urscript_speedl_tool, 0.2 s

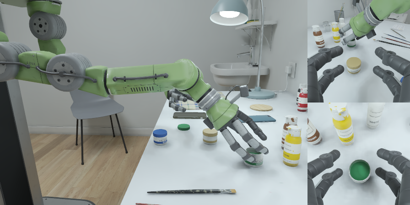R 245 260 504, 66 68 -31, -42 0 -91, 59, tips 18 -38 146, 18 38 146, -18 37 147, -18 -37 146. L 119 196 708, 37 21 -90, -92 -1 -38, 51, tips 18 34 146, 18 -33 146, -18 -34 146, -18 34 146. Camera 309, -1 26 97, 100 5 0

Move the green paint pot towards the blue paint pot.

speedl(in_tool([-0.010, -0.001, 0.031, 0.00, 0.00, 0.00]), a=5) # right
rq_move(135) # right
set_thumb([0.000, 0.000, 0.000]) # right
set_index([0.000, 0.000, 0.000]) # right
set_middle([0.000, 0.000, 0.000]) # right
set_ring([0.000, 0.000, 0.000]) # right
speedl(in_tool([0.000, 0.000, 0.000, 0.00, 0.00, 0.00]), a=5) # left
rq_move(152) # left
set_thumb([0.000, 0.000, 0.000]) # left
set_index([0.000, 0.000, 0.000]) # left
set_middle([0.000, 0.000, 0.000]) # left
set_ring([0.000, 0.000, 0.000]) # left
